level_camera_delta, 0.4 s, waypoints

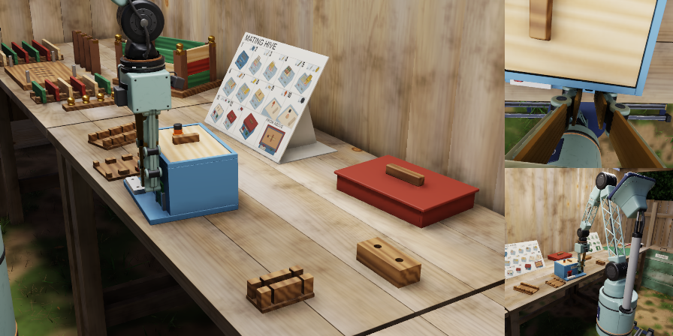R -222 551 1348, 0 100 0, 39 0 -92, 22. Base. Camera 634, 0 37 93, 100 0 0

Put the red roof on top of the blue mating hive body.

R500467500500500500514 B500500500
